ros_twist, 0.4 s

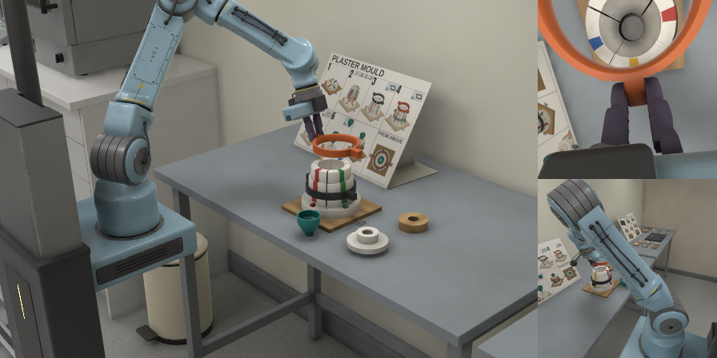R 506 -190 1036, 0 -34 -94, -100 0 0, 15. Base. Camera -694 -1514 1714, 56 72 -41, 78 -63 -4

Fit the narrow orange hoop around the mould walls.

twist: {linear: {x: -0.005, y: 0.039, z: -0.069}, angular: {x: 0.01, y: -0.01, z: -0.03}}
gripper: {position: 0.000}
cmd_vel: {linear: {x: 0.000, y: 0.000}, angular: {z: 0.000}}
